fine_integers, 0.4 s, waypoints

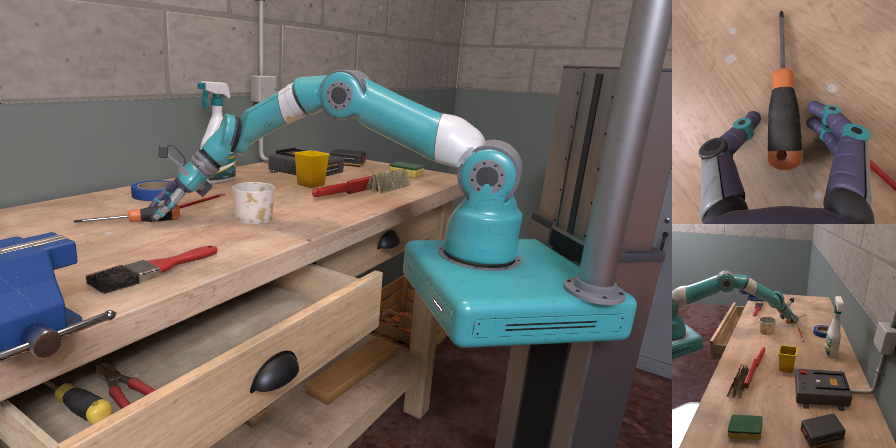R 667 -240 900, 70 10 -71, 14 -99 -1, 47, tips 0 -32 122, 10 30 123, -10 30 123. Camera 478 843 1214, -16 -94 -30, -99 16 4
66694,-23980,89953,-28411,-1953,-11811,4736,0,-3157,12220,967,3031,12316,-967,3006,12297

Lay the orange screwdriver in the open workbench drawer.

66701,-24003,89847,-28407,-1937,-11792,3593,0,-2483,12225,967,2372,12321,-967,2501,12295
